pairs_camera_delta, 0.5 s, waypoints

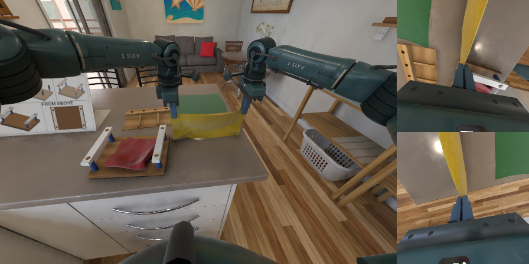R 177 -86 560, -1 70 71, -14 -71 69, 2. L -91 -65 536, -2 70 71, 12 71 -70, 2. Base. Head -5 40. Camera 1328, 0 -77 -64

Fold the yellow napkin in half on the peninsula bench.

R: position x=+12 y=+92 z=-33 rotation rx=+7.8 ry=-0.9 rz=+1.2 grip=+3 | L: position x=+11 y=+92 z=-33 rotation rx=+8.2 ry=-0.5 rz=+0.4 grip=+2 | base forward=+0 left=+0 turn_left=+0.0
